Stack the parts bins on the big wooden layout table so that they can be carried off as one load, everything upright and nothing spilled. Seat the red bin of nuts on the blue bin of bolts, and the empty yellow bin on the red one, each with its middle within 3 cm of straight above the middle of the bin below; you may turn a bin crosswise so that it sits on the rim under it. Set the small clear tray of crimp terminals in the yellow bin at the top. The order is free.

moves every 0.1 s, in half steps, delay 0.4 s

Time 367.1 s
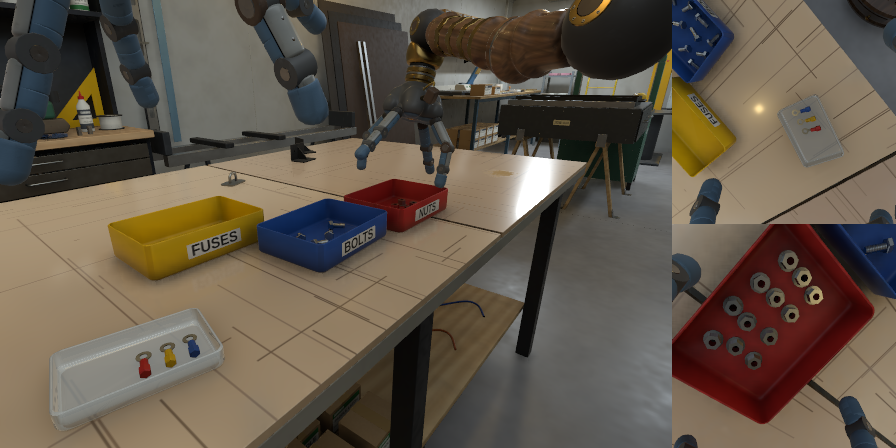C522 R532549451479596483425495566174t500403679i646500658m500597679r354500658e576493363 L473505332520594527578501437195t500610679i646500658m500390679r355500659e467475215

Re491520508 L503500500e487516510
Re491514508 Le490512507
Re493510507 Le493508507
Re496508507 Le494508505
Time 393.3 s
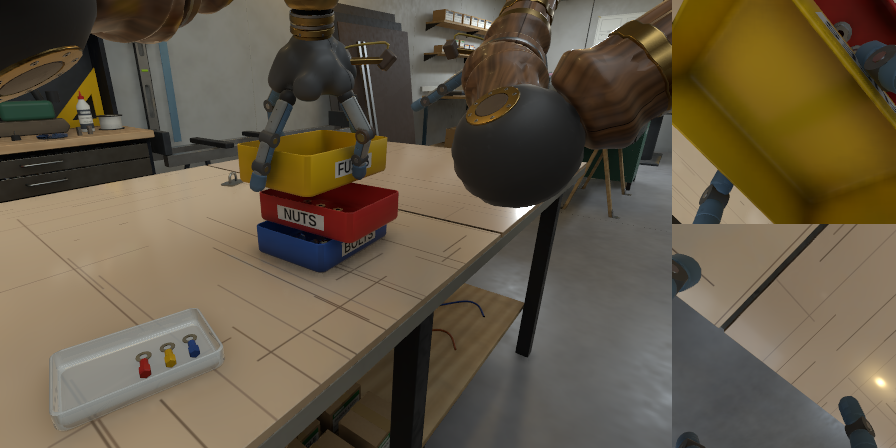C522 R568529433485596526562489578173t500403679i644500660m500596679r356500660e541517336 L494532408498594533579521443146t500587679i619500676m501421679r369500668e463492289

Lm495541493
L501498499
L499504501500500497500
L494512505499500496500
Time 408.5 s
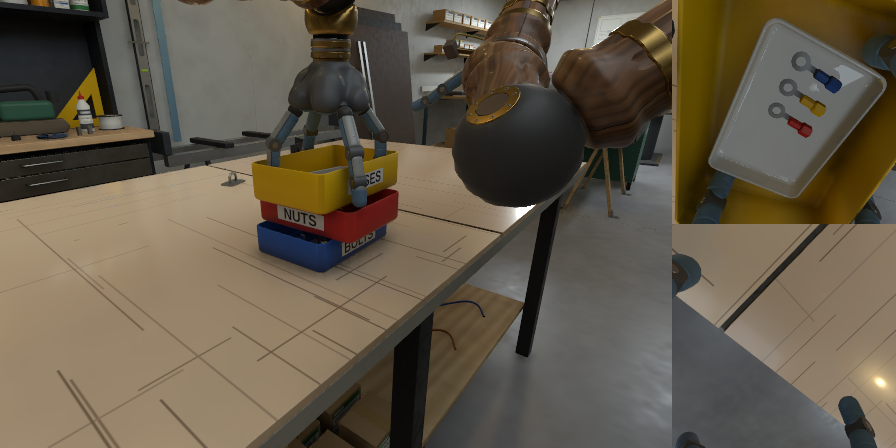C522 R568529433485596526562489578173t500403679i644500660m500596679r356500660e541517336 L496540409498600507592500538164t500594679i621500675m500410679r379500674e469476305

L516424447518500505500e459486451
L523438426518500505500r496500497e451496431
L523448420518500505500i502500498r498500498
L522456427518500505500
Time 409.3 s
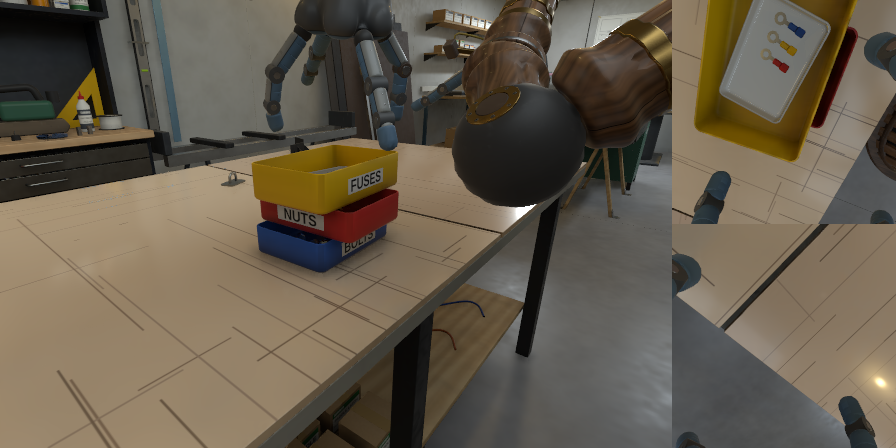C522 R568529433485596526562489578173t500403679i644500660m500596679r356500660e541517336 L502512390491596528593497538169t500594679i645500658m500406679r355500658e454469286

hold
hold
hold
hold
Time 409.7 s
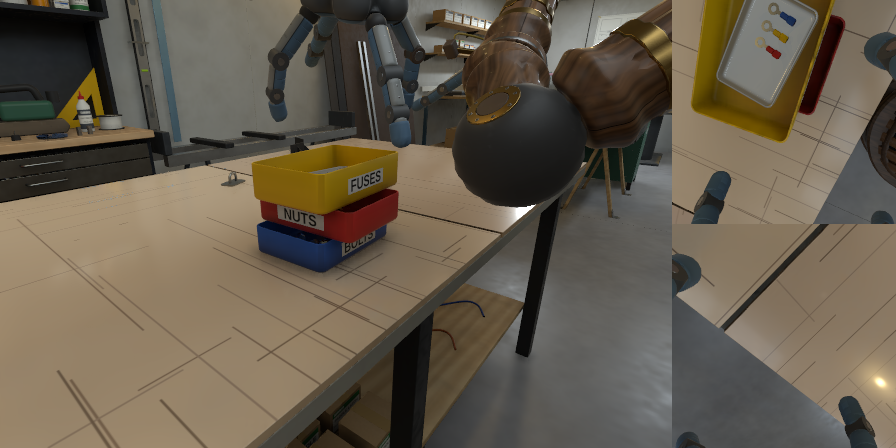C522 R568529433485596526562489578173t500403679i644500660m500596679r356500660e541517336 L503510387491595530592497538169t500594679i646500658m500406679r354500657e453470283

hold
hold
hold
hold
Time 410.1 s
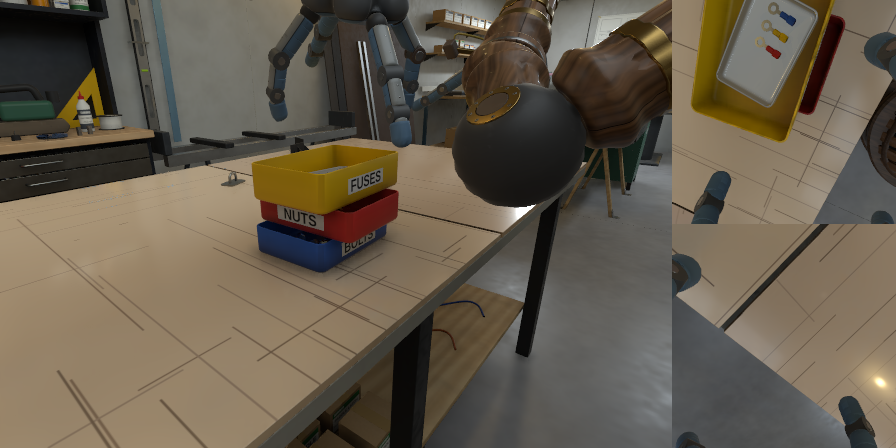C522 R568529433485596526562489578173t500403679i644500660m500596679r356500660e541517336 L503510387491595530592497538169t500594679i646500658m500406679r354500657e453470283

hold
hold
hold
hold
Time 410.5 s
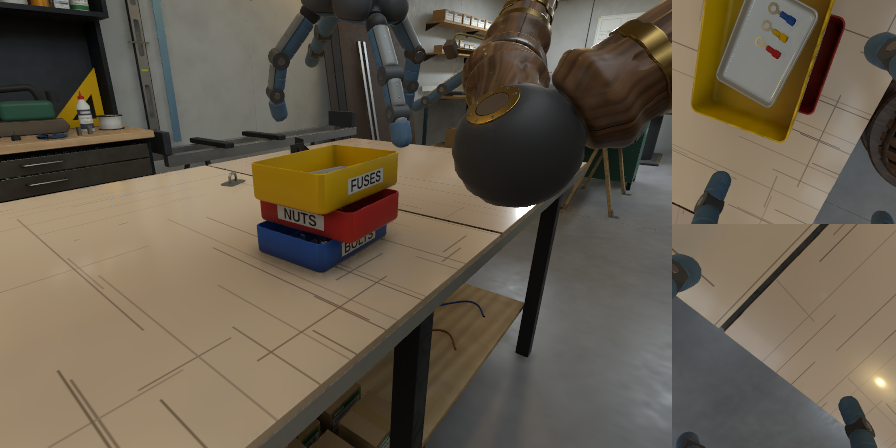C522 R568529433485596526562489578173t500403679i644500660m500596679r356500660e541517336 L503510387491595530592497538169t500594679i646500658m500406679r354500657e453470283

done
